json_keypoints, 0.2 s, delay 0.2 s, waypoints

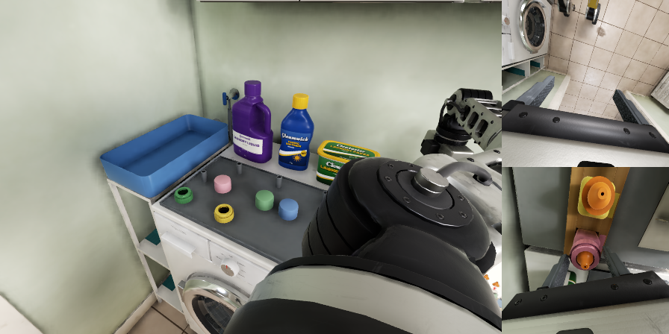R -107 -747 121, 1 0 -100, -36 93 0, 63. L 379 140 451, 0 0 -100, 0 100 0, 110. Base. Head -63 34. Camera 80 -79 513, 37 -74 -56, -89 -45 0
{"right": {"points": [-108.1, -747.0, 240.7, -92.2, -785.7, 120.8, -122.3, -708.1, 120.6]}, "left": {"points": [378.6, 140.0, 570.7, 378.8, 204.9, 450.7, 378.8, 74.9, 450.7]}, "base": [0.0, 0.0, 0.000], "head": [-1.101, 0.600]}

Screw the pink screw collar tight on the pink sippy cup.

{"right": {"points": [-108.2, -747.6, 240.8, -76.1, -774.6, 120.9, -138.6, -719.7, 120.7]}, "left": {"points": [378.6, 140.0, 570.8, 378.8, 204.9, 450.8, 378.8, 74.9, 450.8]}, "base": [-0.3, 0.0, 0.000]}
